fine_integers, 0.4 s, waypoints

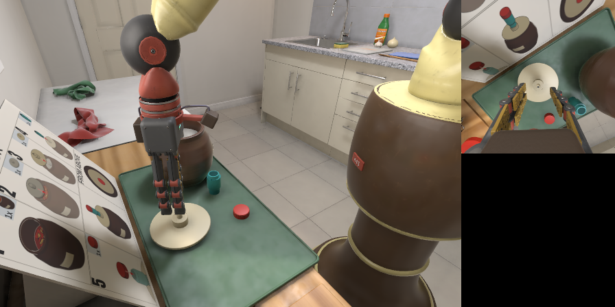R 685 197 99, 0 0 -100, 0 -100 0, 56. Camera 583 590 431, -2 -85 -52, -100 3 -1
68531,19703,9947,31377,-7,-37,5567

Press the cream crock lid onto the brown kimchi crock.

68532,19768,9643,31407,-4,3,5567
